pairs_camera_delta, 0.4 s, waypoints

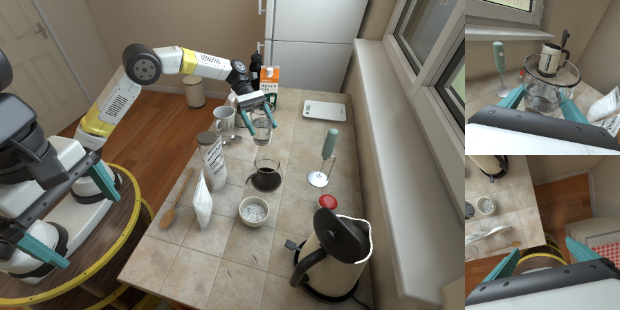R -239 114 372, 5 72 70, -30 68 -67, 110. L 112 -98 819, 39 88 -28, -91 32 -27, 79. Camera 733, -5 -71 -70

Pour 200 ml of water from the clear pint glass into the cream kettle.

R: position x=+0 y=+0 z=+0 rotation rx=+0.1 ry=+0.1 rz=-0.1 | L: position x=+60 y=+19 z=-75 rotation rx=+0.9 ry=-7.5 rz=-10.5 grip=-24
